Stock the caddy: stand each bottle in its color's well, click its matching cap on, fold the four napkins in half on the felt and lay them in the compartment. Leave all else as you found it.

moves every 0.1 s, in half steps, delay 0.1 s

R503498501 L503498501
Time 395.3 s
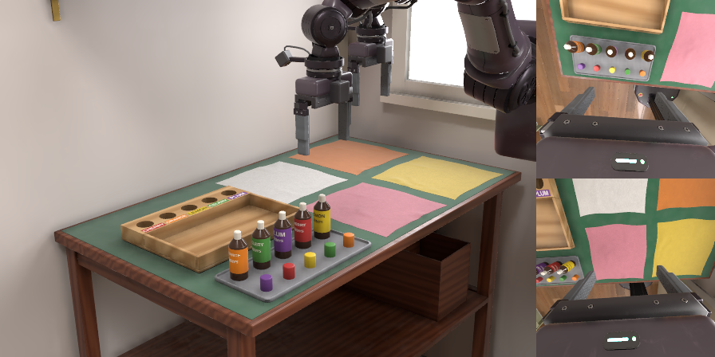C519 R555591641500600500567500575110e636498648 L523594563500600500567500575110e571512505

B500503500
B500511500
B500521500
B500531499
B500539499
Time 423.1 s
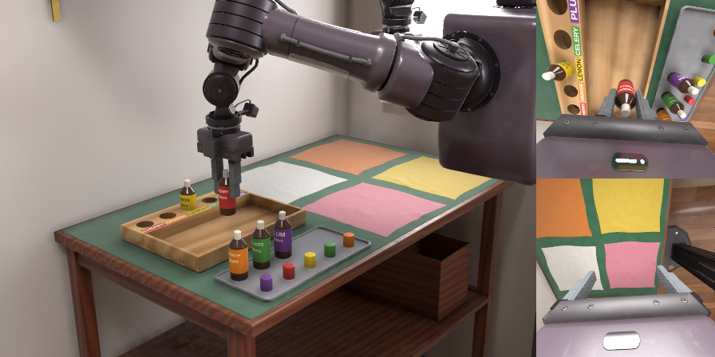C519 R570588651500600500575500434110e645505652 L471624583500600500575500434033e490532514

L418498483
L418498486e502502532
L417500493
L421504510
L428510525
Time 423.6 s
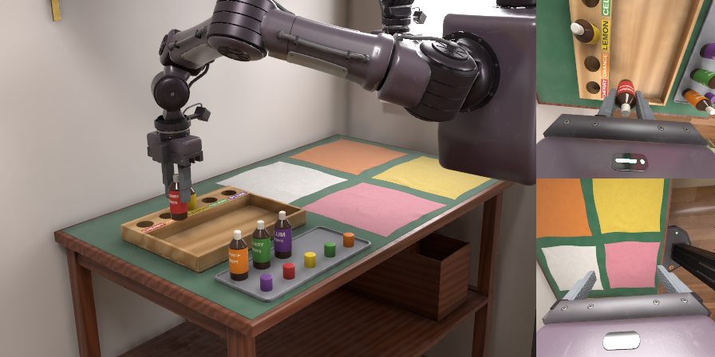C519 R570588651500600500575500434110e645505652 L448625580500600500575500434033e491534524

L441510533
L455510533
L468506525
L482502516
L494498509
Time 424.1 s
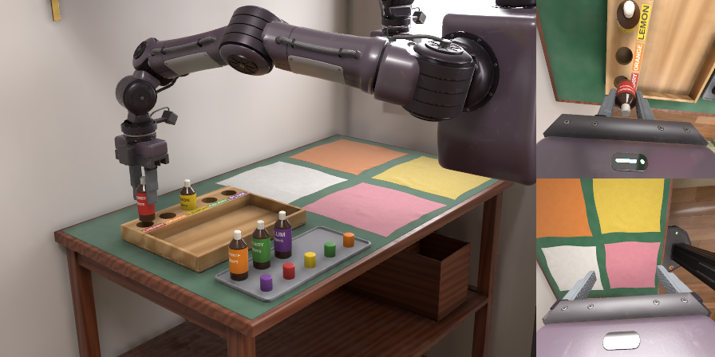C519 R570588652500600500575500434110e645505652 L433628588500600500575500434033e495544544

hold
hold
hold
hold
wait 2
L507498493
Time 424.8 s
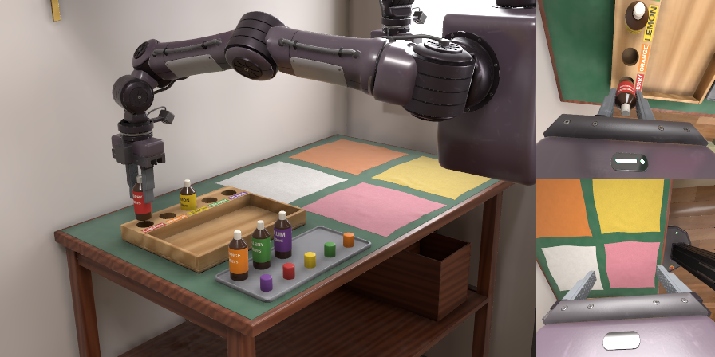C519 R570588652500600500575500434110e645505652 L432628589500600500575500434033e496545546

hold
L507498496
hold
hold
hold
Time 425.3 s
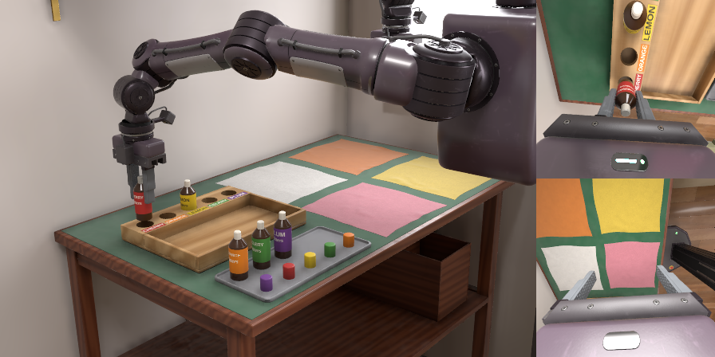C519 R570588652500600500575500434110e645505652 L433628589500600500575500434033e495544545

L505500497
L505504497
L507506496
L507506496
L504508495
L504510495
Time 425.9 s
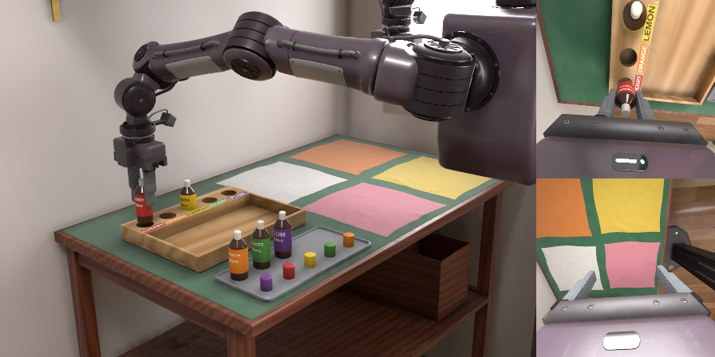C519 R570588652500600500575500434110e645505652 L433630589500600500575500434033e495545544

L505508497
L503508498
L503508498
L505508497
L505510497
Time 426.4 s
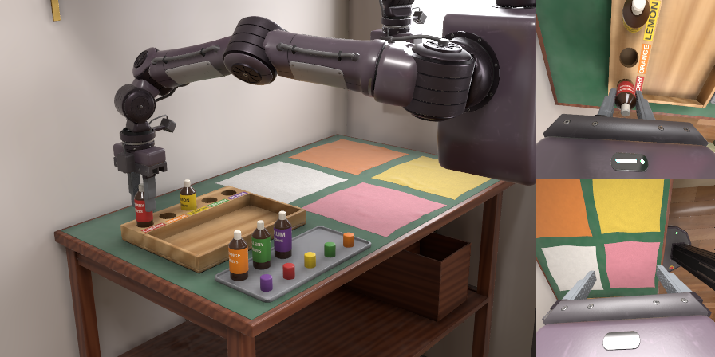C519 R570588652500600500575500434110e645505652 L433633589500600500575500434033e495547545

L505510497
L505508497
L505508497
L505508497
L505508497e505518511
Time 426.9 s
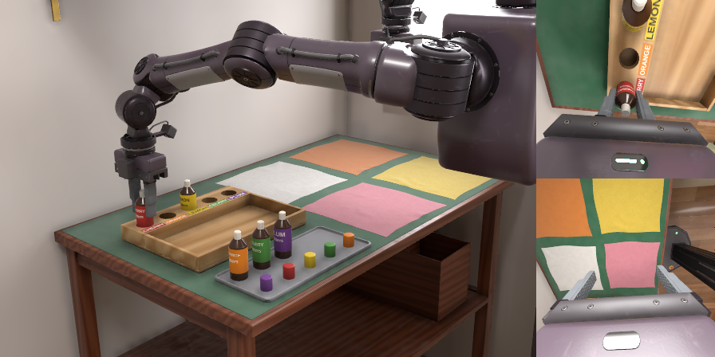C519 R570588652500600500575500434110e645505652 L433636589500600500575500434033e495549545

L505508497e505518511
L504508495e504514510
L505506497e505514511
L505504497
L505504497
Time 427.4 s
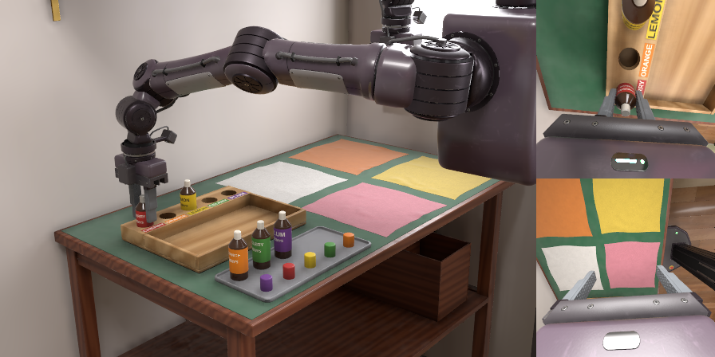C519 R570587652500600500575500434110e645505652 L433638588500600500575500434033e495551545

L505506497
hold
L503498498
hold
hold
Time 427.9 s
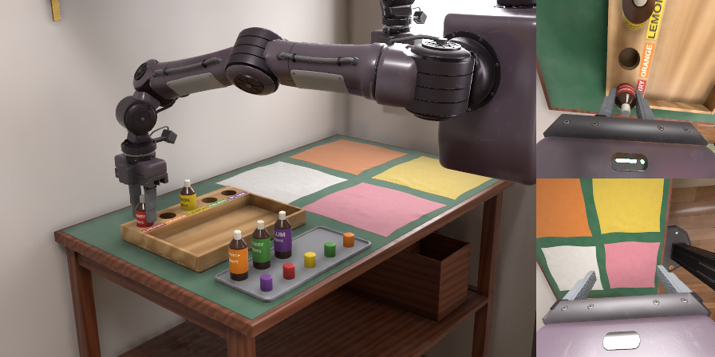C519 R570588652500600500575500434110e645505652 L433638589500600500575500434033e495551546

hold
hold
hold
L507498496500500500521
hold
